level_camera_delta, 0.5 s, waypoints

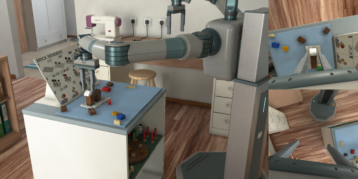R 269 355 1970, 0 100 0, -72 0 -70, 128. L -257 571 1496, -1 100 0, -91 0 43, 44. Camera 685, -1 36 93, 100 2 0

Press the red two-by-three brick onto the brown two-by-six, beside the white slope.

R499501500500500500500 L514431544500451499497
